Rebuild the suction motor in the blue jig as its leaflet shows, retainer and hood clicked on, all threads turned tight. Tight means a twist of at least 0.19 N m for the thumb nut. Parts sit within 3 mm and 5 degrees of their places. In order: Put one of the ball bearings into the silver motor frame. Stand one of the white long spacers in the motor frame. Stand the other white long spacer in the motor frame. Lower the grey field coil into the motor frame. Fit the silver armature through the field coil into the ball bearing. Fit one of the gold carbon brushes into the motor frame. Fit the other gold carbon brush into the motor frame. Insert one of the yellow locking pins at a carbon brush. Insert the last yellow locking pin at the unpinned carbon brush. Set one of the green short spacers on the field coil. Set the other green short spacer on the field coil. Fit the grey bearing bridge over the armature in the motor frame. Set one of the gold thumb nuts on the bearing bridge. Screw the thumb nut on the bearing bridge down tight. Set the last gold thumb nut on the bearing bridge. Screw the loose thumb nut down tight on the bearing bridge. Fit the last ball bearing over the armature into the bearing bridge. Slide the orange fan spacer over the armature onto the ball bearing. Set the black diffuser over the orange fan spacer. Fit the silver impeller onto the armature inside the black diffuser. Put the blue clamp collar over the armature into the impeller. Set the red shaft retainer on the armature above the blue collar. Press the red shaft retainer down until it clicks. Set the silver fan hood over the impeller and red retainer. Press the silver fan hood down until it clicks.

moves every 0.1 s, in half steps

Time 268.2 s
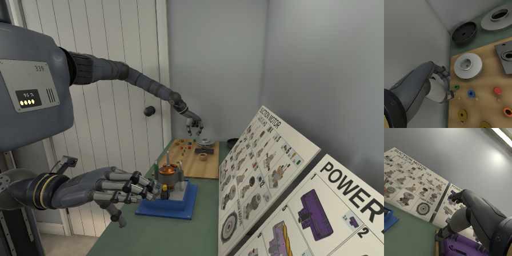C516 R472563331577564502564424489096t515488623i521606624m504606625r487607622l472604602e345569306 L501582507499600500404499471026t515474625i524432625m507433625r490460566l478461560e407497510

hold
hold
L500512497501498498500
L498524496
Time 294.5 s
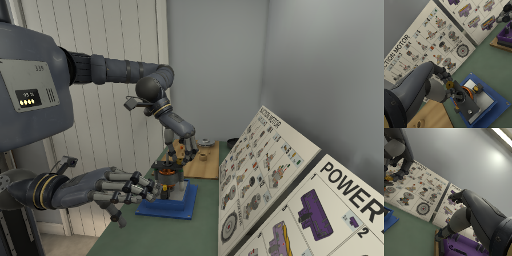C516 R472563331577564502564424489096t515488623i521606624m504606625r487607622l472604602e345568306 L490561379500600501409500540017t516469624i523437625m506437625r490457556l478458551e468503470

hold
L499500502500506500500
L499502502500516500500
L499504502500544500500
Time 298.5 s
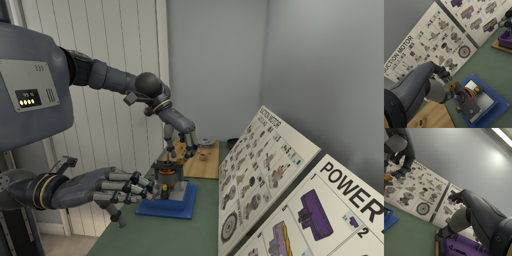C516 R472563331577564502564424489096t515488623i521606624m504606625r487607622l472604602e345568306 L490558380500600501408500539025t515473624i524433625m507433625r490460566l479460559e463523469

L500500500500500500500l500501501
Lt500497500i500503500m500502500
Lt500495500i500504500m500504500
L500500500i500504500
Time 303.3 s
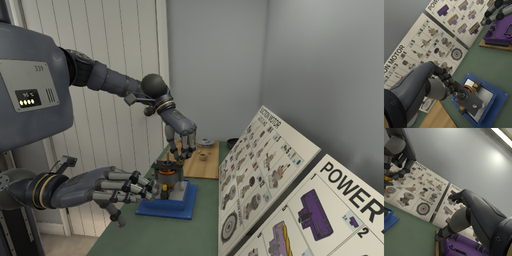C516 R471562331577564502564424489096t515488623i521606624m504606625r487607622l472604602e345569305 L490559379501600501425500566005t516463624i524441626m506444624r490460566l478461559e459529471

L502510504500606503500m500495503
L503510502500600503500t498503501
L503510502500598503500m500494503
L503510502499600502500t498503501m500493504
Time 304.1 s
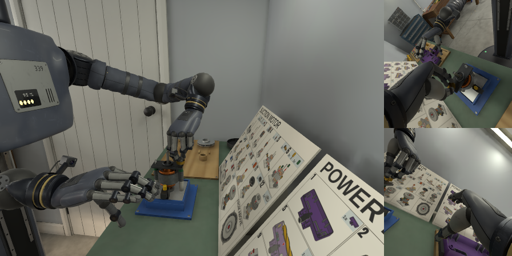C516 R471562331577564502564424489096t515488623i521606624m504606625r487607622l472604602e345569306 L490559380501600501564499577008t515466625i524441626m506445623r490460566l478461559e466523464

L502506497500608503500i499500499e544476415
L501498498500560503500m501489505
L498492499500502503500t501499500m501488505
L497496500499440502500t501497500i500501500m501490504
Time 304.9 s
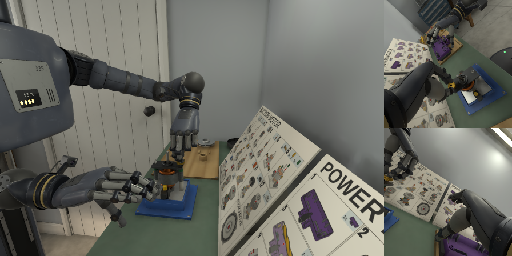C516 R472562331577564502564424489096t515488623i521606624m504606625r487607622l472604602e345569305 L490558380500600502513498599011t515465625i523442625m507437627r490460566l478461559e463521471

L498498496498398499500m499505498e467508542
L498498499498400499500m500505498e471538518
L500500500498400499500
L501500498500396500500m500501500
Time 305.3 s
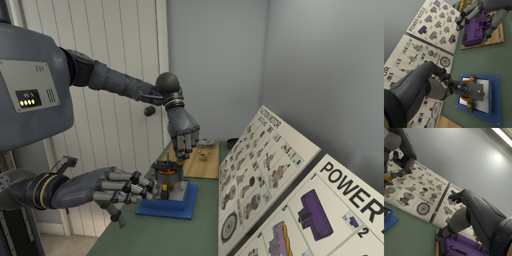C516 R472563331577564502564424489096t515488623i521606624m504606625r487607622l472604602e346569305 L490558380500600501443499582008t515465625i523442625m506442625r490460566l478461559e457526476

L501500498500390500500m500499500e514536453
L501504496501384498500
L502510497501378498500
L501512498501414498500
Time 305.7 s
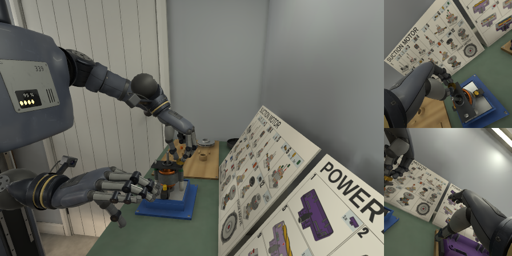C516 R472562331577564502564424489096t515488623i521606624m504606625r487607622l472604602e346569305 L490559379500600499401500513008t515465625i523442625m506441624r490460566l478461559e461535462

L499512502503506500500e492510501
L498512503503584502500e471482569
L498510506502614504500m500499502e468464589
L501510506500616503500m500498502
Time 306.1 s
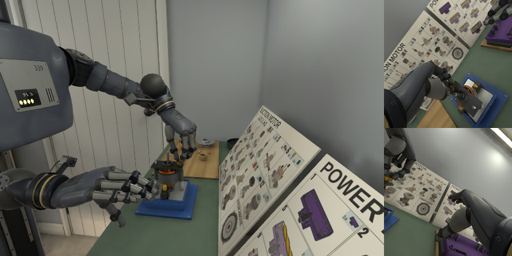C516 R471562331577564502564424489096t515488623i521606624m504606625r487607622l472604602e345568306 L490559379500600501423499563006t516463624i523441625m506443624r490460566l478461559e458532470

L502510504500612503500t498502500
L502510501499606502500t498503501m501496503
L502510501499604502500t498503500
L503510502499604502500i501499501m501494504
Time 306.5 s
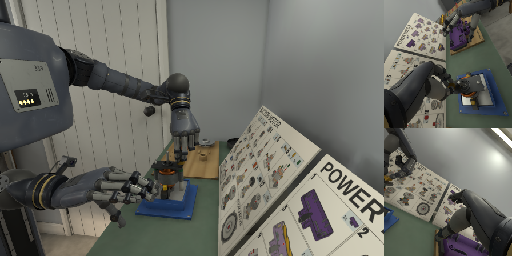C516 R471562331577564502564424489096t515488623i521606624m504606625r487607622l472604602e345568306 L490559380501600501488499599006t516465624i523442625m506445624r490460566l478461559e458526475

L503510502500608503500t498503500
L502510501500616503500m501492504
L501510498500622503500t499500500m501491504
L501510498500624503500t500499500m501490504e553480407
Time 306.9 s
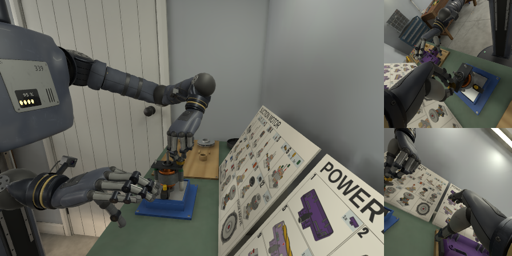C516 R471562331577564502564424489096t515488623i521606624m504606625r487607622l472604602e345568306 L490559380501600501566499575008t514467624i524441626m506446623r490460566l478461559e466525463

L501504498500602503500t501498500i499501499
L501496498500556503500m500488505
L498494499500496503500m500488505
L497496500500436500500
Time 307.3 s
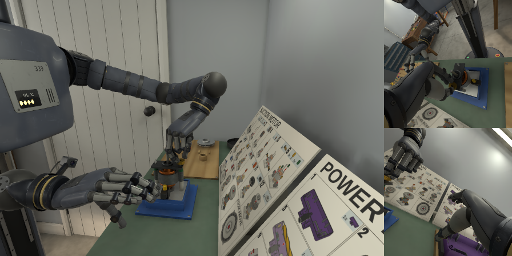C516 R472563331577564502564424489096t515488623i521606624m504606625r487607622l472604602e345569306 L490558379500600501581499558012t515465624i523442625m506435628r490460566l478461559e471522453

L498498503500396500500m500498500
L499498504500380500500m500506497
L499498502498380499500m500507497
L500498497498386499500m500506498
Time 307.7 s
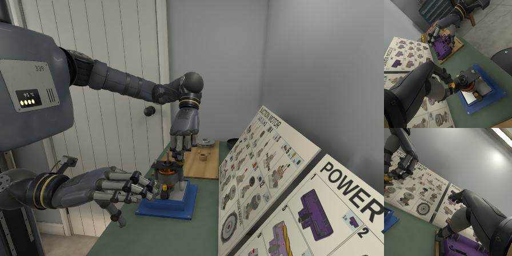C516 R472562331577564502564424489096t515488623i521606624m504606625r487607622l472604602e345569305 L490558380500600502510498599010t515465624i523442625m507437626r490460566l478461559e462524470

L498498496497392500500e461532533
L498500499498394499500m500504498e468548508
L500500500500392500500m500501499
L501500498500390500500m500500501
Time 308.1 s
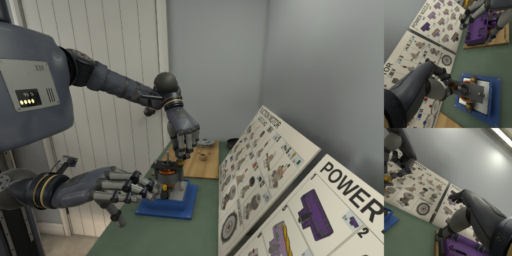C516 R472562331577564502564424489096t515488623i521606624m504606625r487607622l472604602e345568306 L490558380499600501437499577008t515465624i523442625m506442625r490460566l478461559e456531474

L501500496501388498500m500499501
L501498496500416497500
L501498498501460498500
hold
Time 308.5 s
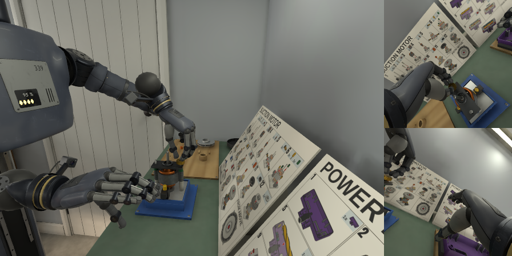C516 R472563331577564502564424489096t515488623i521606624m504606625r487607622l472604602e345568306 L490558379500600500408500539009t515465624i523442625m506441626r490460566l478461559e459536466

hold
hold
hold
L498510499500452500500
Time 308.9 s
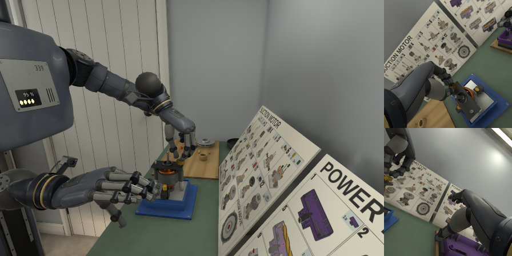C516 R472563331577564502564424489096t515488623i521606624m504606625r487607622l472604602e345568306 L490558380500600501407499536009t515465624i523442625m506441626r490460566l478461559e459536465

L500518500500418500500
L498514499500480500500
L497512500502566501500i501498501
L495512503500610503500
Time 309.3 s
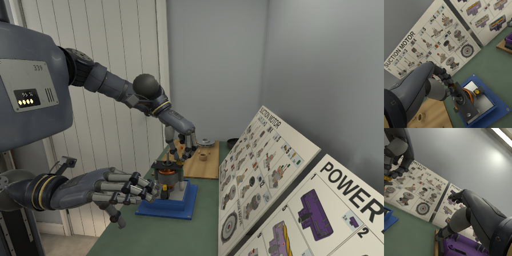C516 R472563331577564502564424489096t515488623i521606624m504606625r487607622l472604602e345568306 L490559379501600501408500540007t515465624i523443624m506441625r490460566l478461559e459537463

L496512505500618503500i501496502e476454583
L498512503500614503500i501497502e487448561
L499514502500608503500
L499514502500604503500i501497501
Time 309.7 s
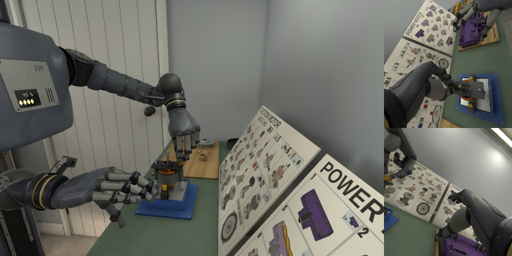C516 R471563331577564502564424489096t515488623i521606624m504606625r487607622l472604602e345568306 L490558379501600501466500594007t515465624i523444625m506441625r490460566l478461559e457527476

L500514503500602503500
L500514503500604503500i502495501
L500514503502612501500i502495502
L499512502502620501500i502495502
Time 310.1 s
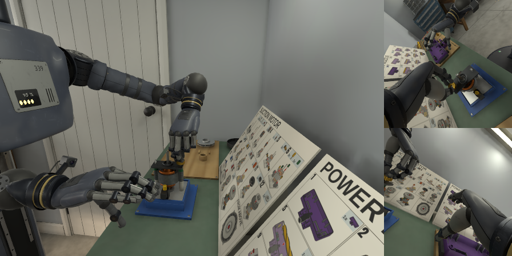C516 R471562331577564502564424489096t515488623i521606624m504606625r487607622l472604602e345568306 L490559380501600500542499591008t515465624i524443625m507441625r490460566l478461559e463525468

L499512502500624503500i501494502e552484411
L500512500500614503500e547476412
L500504503502570501500
L499498502502516501500i502493502
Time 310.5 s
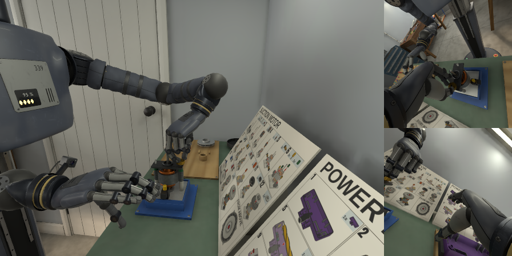C516 R472563331577564502564424489096t515488623i521606624m504606625r487607622l472604602e345568306 L490559379500600500588500548010t515465624i524438627m506442625r490460566l478461559e471521452

L499496504501450498500i500500499
L499498504501402498500i499503499
L499498504500382500500i499504499e449522590
L497498500498378499500
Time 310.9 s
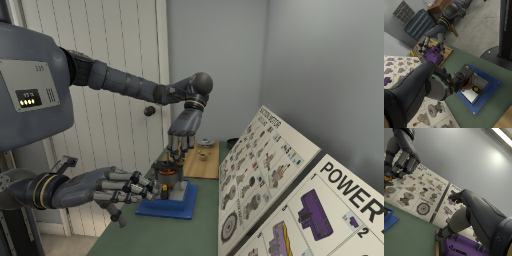C516 R472563331577564502564424489096t515488623i521606624m504606625r487607622l472604602e345569305 L490558380500600501537499593009t515465624i524440626m506441625r490460566l478461559e465524465

L500498497498384499500
L498498496498390499500e460516545
L497500498498394499500e469526524
L498500499498396499500
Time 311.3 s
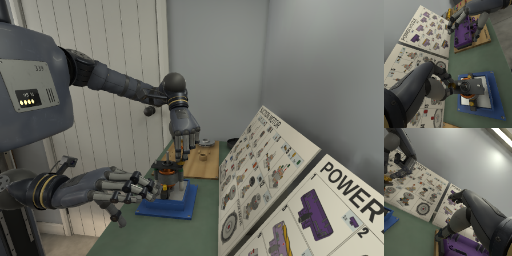C516 R472562331577564502564424489096t515488623i521606624m504606625r487607622l472604602e345568305 L490558380500600501459499591009t515465624i524441626m506441625r490460566l478461559e457528475

L500500500500396500500
L501500498500390500500
L501502496501384498500
L501510496501380498500
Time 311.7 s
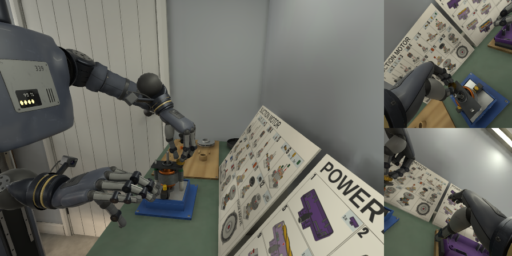C516 R472562331577564502564424489096t515488623i521606624m504606625r487607622l472604602e345569305 L490558380500600500406500533009t515465624i524441626m506441625r490460566l478461559e459534467

L500514497501414498500e514548417
L499514502502504501500e488518499
L498512503503584502500m500500501
L497512508503616502500
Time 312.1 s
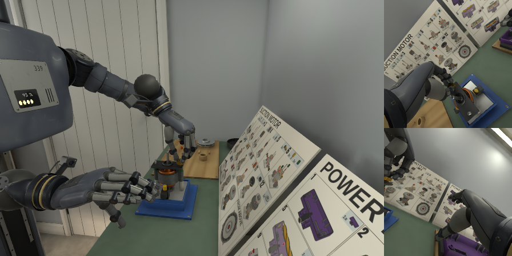C516 R471562331577564502564424489096t515488623i521606624m504606625r487607622l472604602e345569306 L490559379501600500411500546006t516464624i524441626m506443624r490460566l478461559e458537465

L498510506502618501500m500498502
L500510503500612503500t498502501
L502510501500606503500t498503501m500496503
L502510501500604503500t498503501m501495503
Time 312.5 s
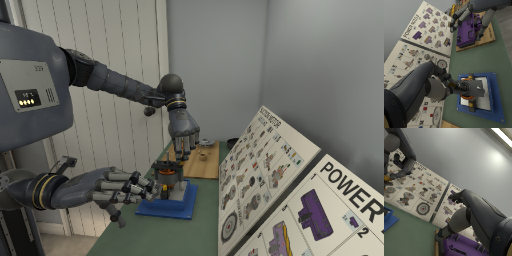C516 R471562331577564502564424489096t515488623i521606624m504606625r487607622l472604602e345569306 L490559380501600501471499596006t516464624i524441626m506445624r490460566l478461559e456529475

L503510502500604503500m501494503
L503510502500608503500t498503501m501493504
L502510501500616503500m501492504
L501510498499622504500t498503500
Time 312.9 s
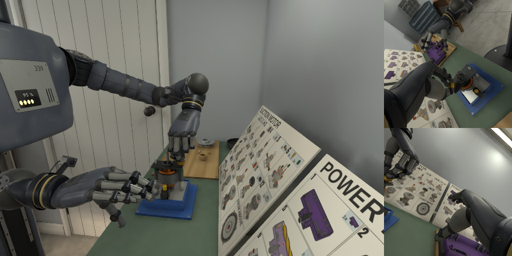C516 R471562331577564502564424489096t515488623i521606624m504606625r487607622l472604602e345569306 L490559380501600501548498588008t514466625i524441626m506445624r490460566l478461559e463527466

L501510498499624504500i499501499m501491504e552480408
L501506498500602503500m501489505e542476421
L500498500500556503500
L500494500499496502500t501499500m500488505
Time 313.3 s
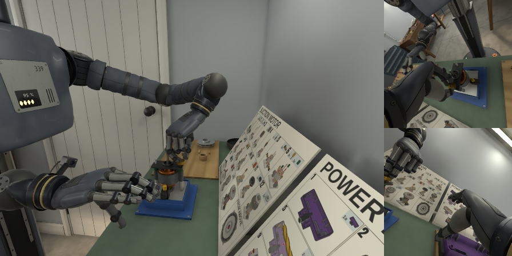C516 R472563331577564502564424489096t515488623i521606624m504606625r487607622l472604602e345569306 L490559380500600501587499549011t513468625i523441625m507441625r490460566l478461559e471523452

L497496500500436500500t501498500m500489504
L497500500500394500500
L499498502499380502500i501500501m500503499
L499498502497380500500t501499500m500507498
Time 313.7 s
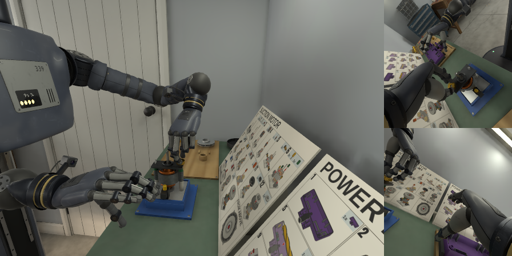C516 R472562331577564502564424489096t515488623i521606624m504606625r487607622l472604602e346569305 L490558380500600501531499595012t514466625i524441625m507435628r490460566l478461559e464526466

L498498499498386499500m500507497e453510562
L497498498498392499500e462518539
L498498499498396499500m500505498
L500500500500396500500
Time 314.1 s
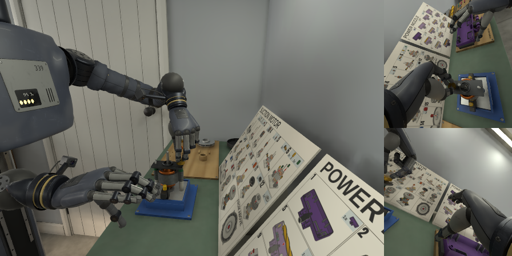C516 R472562331577564502564424489096t515488623i521606624m504606625r487607622l472604602e345568306 L490558380500600501455499589009t515465625i524441626m507441625r490460566l478461559e456529475

L501502498500392500500m500501500
L502500497500388500500
L502504497500382500500
L501512498501380498500
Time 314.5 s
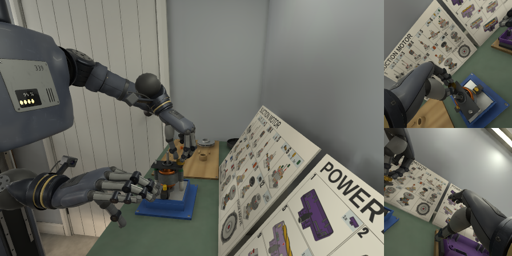C516 R472562331577564502564424489096t515488623i521606624m504606625r487607622l472604602e345568306 L490559379499600499404500527008t515465625i524441626m507442625r490460566l478461559e459535466

L501514498501440498500e509538441
L499512502503534500500e483506525
L498512503503598502500e471474582
L498512506503618502500m500497502
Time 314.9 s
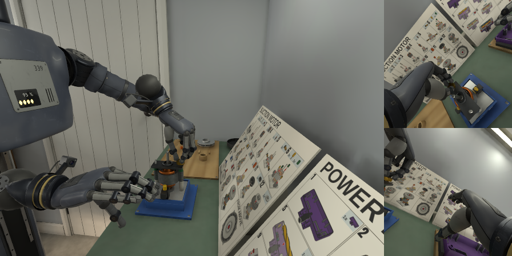C516 R471562331577564502564424489096t515488623i521606624m504606625r487607622l472604602e345568305 L490559379501600501414500552006t516464624i524441626m506444624r490460566l478461559e458537466

L501510506500616503500m500496502
L503510502500610503500t498502500
L503510502500604503500i499501499m500494503
L503510502499602502500t498502500
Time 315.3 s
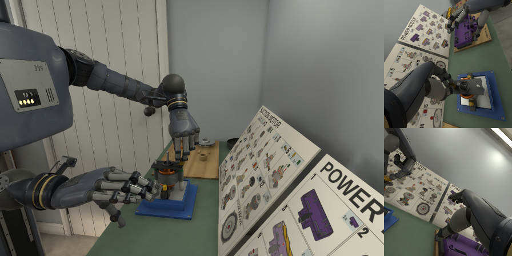C516 R471562331577564502564424489096t515488623i521606624m504606625r487607622l472604602e345568306 L489559380501600501476499597006t516464624i524441625m506444623r490460566l478461559e456529475

L503510502499604502500t498502500m501493504
L504508501500610503500m501492504
L504510501500618503500t498503501
L504510498500624503500m501491505
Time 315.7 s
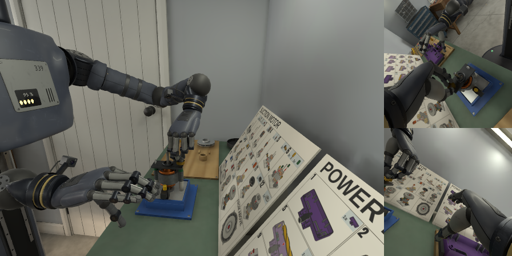C516 R471562331577564502564424489096t515488623i521606624m504606625r487607622l472604602e345568306 L490559380501600501554499584009t514467624i523441625m506444623r490460566l478461559e464527465

L502508497500624503500m501490506e552478406
L501502498500590503500i500501500m501489506e537476430
L501496498t500499500m501488506
L498496499500476503500t501498500m501487505
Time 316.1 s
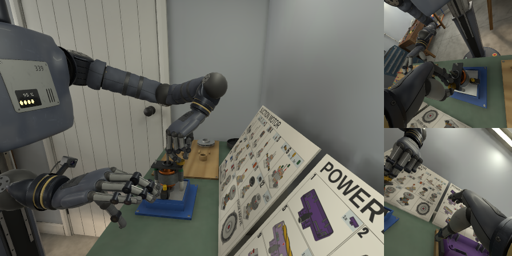C516 R472563331577564502564424489096t515488623i521606624m504606625r487607622l472604602e345568306 L490558380501600501587499550010t514467625i523442625m507441626r490460566l478461559e471523452

L498498499499420502500
L499500502500388500500
L499498502500378500500m499504498e447520586
L498498499497380500500m499508496
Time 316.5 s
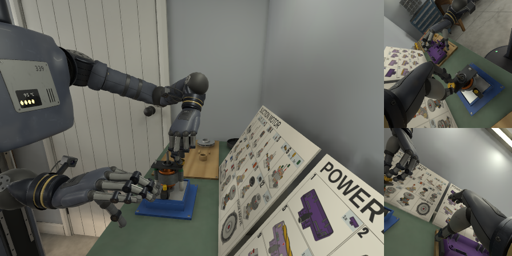C516 R472563331577564502564424489096t515488623i521606624m504606625r487607622l472604602e345569305 L490559380500600502525498597012t515466625i523442625m507435628r490460566l478461559e463526467

L500498497497388500500e455514557
L500498497498392499500m500504498e462534526
L498500499498394499500m500504499e472544503
L500500500498392499500m500501500
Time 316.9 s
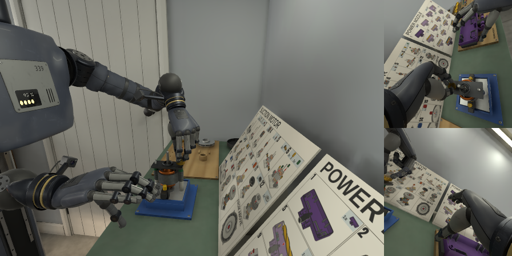C516 R472563331577564502564424489096t515488623i521606624m504606625r487607622l472604602e345569305 L490558380500600500449500586009t515466625i523442625m506441625r490460566l478461559e455532474

L501500498500388500500
L502500497500392500500
L501500498501430498500
L501500498501472498500
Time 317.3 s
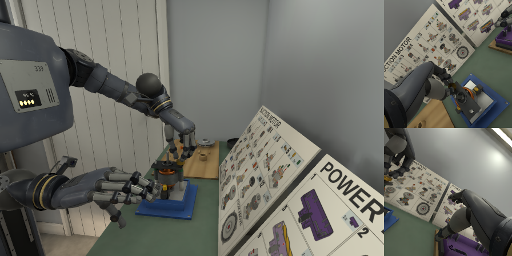C516 R472563331577564502564424489096t515488623i521606624m504606625r487607622l472604602e346569305 L490558379500600500409500541009t515466625i523442625m506441625r490460566l478461559e457539465

hold
L500500503502500501500
hold
hold
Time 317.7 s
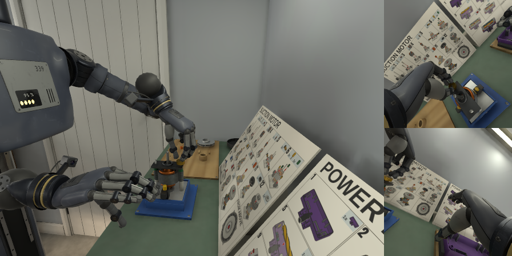C516 R472563331577564502564424489096t515488623i521606624m504606625r487607622l472604602e346569305 L490558380500600500408500540009t515466625i523442625m506441625r490460566l478461559e458539465

L501510498502452501500
L500516500502418501500
L498512499500478500500
L497512500502566501500m500500501
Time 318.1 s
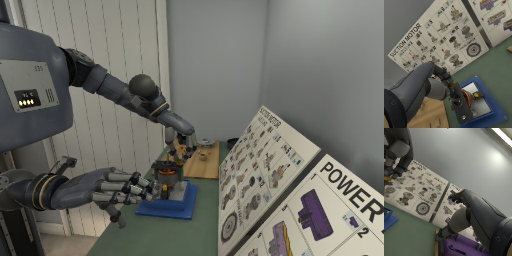C516 R472563330577564502564424489096t515488623i521606624m504606625r487607622l472604602e346569305 L490559379500600501402500521008t514465625i523442625m506443624r490460566l478461559e459542457

L498510503502610501500t501500499
L498510506500618503500m500497502
L500510503499612502500e488448564
L502510501498606503500m501496503
